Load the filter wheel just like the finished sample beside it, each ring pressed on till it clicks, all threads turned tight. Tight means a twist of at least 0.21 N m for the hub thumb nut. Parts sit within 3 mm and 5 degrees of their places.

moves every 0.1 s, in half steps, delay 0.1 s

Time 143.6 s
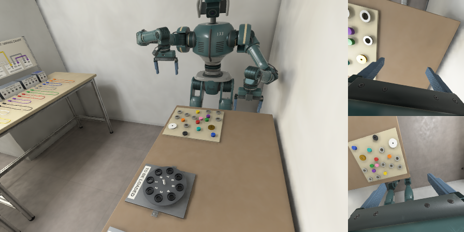C534 R483599504500600501405500532110e444558567 L590645459501600501595500468110e637617510

hold
B500498502
B501493506
B503485511
B505477516
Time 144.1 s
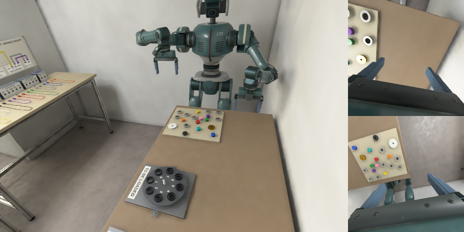C534 R482599504500600501405500531110e444558567 L590645460500600501595500469110e636617511

B506472521
B507468524
B507466525
B507466525
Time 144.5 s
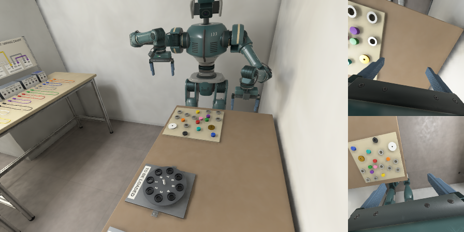C534 R476599500500600501403500525110e435558561 L586645463500600501597500475110e630617516

B506468524
B506472521
B505478517
B503485512
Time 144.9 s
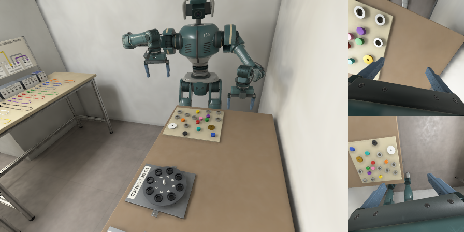C534 R470599495500600501402500519110e424558553 L582644466500600501598500482110e622617522

B501492507
hold
B500499500
B501499501
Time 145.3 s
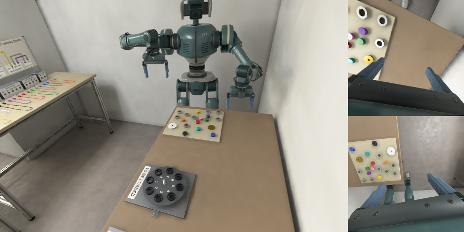C534 R469599494500600501401500517110e421558551 L581645467500600501599500483110e620617524

B501497502
B501496503
B501495503
B501494504
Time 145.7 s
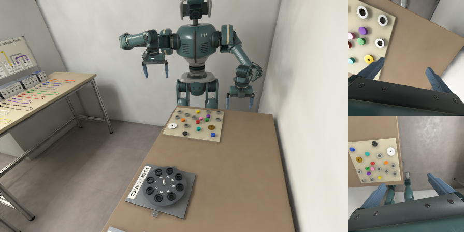C534 R468599494500600501401500516110e420558550 L581645467500600501599500484110e619617524

B501493505
B501493506
B502492506
B502491506
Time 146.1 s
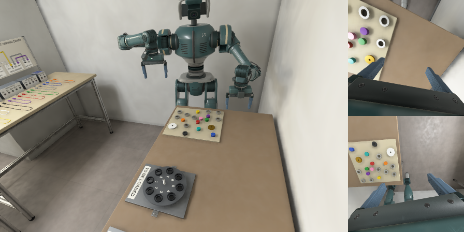C534 R467599493500600501401500515110e418558548 L580645467500600501599500486110e617617526

B502491507
B502491507
B502490508
B502489508
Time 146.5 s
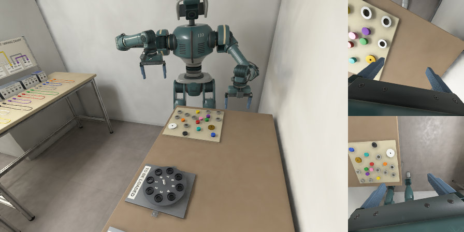C534 R465599491500600501401500513110e416558546 L579645468500600501599500487110e615617527

B502489508
B502489508
B502489508
B502489508
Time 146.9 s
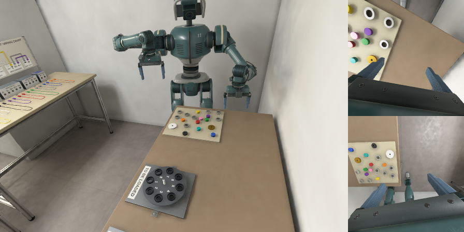C534 R463599489500600501401500510110e412558543 L577645469500600501599500490110e613617528

B502489508
B502490508
B502490508
B502490508
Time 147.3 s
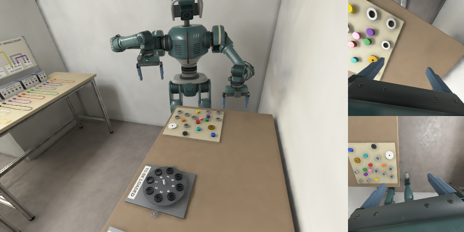C534 R461599488500600501400500508110e409558540 L576645470500600501600500492110e610617530

B502490508
B502490507
B502491506
B501492506
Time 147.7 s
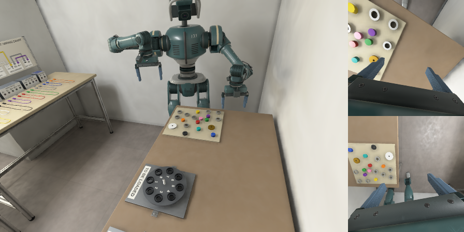C534 R459599486500600501400500506110e406558537 L575645471500600501600500494110e607617532

B501493506
B501493506
B501493505
B501494504
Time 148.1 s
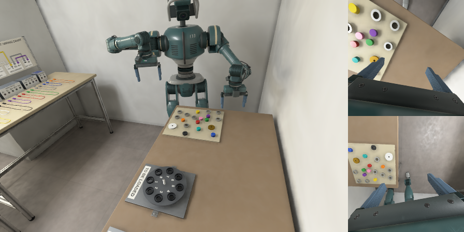C534 R458599485500600501400500504110e404558535 L574645471500600501600500496110e605617533

B501496503
B501497502
B501498502
B500498501
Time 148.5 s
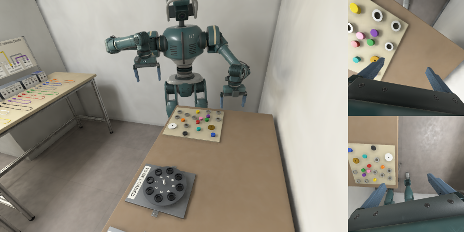C534 R458599484500600501400500503110e403558534 L573645471500600501600500497110e604617534

hold
hold
hold
hold
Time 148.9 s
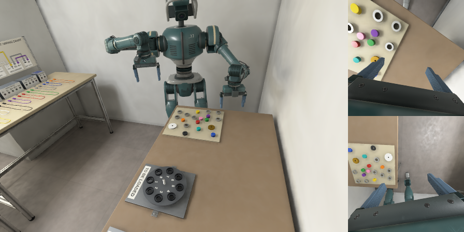C534 R457599484500600501400500503110e403558533 L573644472500600501600500497110e603617534

hold
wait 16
B500499501
B499497503
B499494507
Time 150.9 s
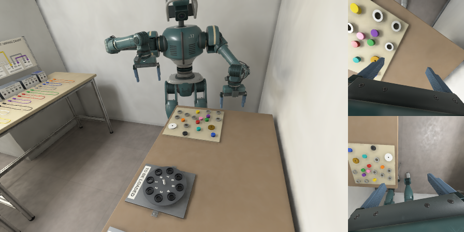C534 R457599484500600501400500503110e402558533 L573645472500600501600500497110e603617534

B498491510
B497488514
B496485518
B496481522
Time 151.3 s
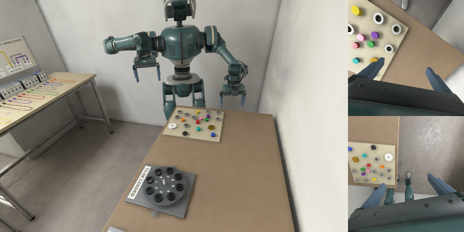C534 R457599483500600501400500500110e401558531 L573645475500600501600500500110e602617537

B495478524
B495476527
B494474530
B494471534
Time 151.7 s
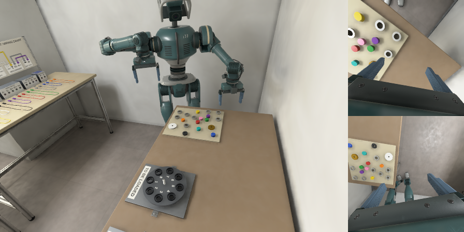C534 R457599482500600501400500493110e398558526 L573644482500600501600500508110e597617546

B493468536
B493466538
B493465540
B493463542
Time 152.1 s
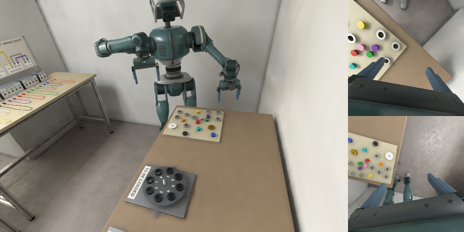C534 R456599480500600501402500481110e392558515 L572644494500600501598500520110e587617561

B493462544
B492461545
B492460547
B492459547
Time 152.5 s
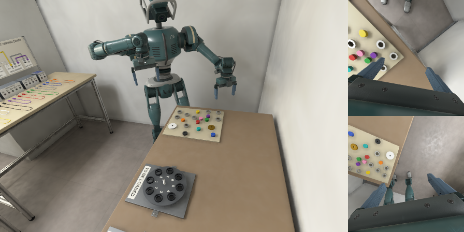C534 R457599477500600501405500468110e388558504 L569645506500600501595500532110e575617575

B492458547
B492458547
B492459547
B492459547
